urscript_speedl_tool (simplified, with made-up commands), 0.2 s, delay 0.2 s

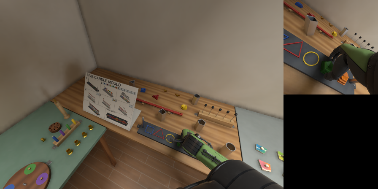R 242 679 306, -1 100 1, 43 0 90, 54, tips 15 12 125, 24 81 126, 6 81 125, -10 40 66. Base. Camera 1499, 0 69 72, 100 0 0

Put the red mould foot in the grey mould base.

speedl(in_tool([0.002, -0.001, -0.061, 0.00, 0.00, 0.00]), a=5)
rq_move(113)
set_thumb([0.000, 0.000, 0.000])
set_index([0.000, 0.000, 0.000])
set_middle([0.000, 0.000, 0.000])
set_ring([0.000, 0.000, 0.000])
set_base([0.000, 0.000, 0.00])
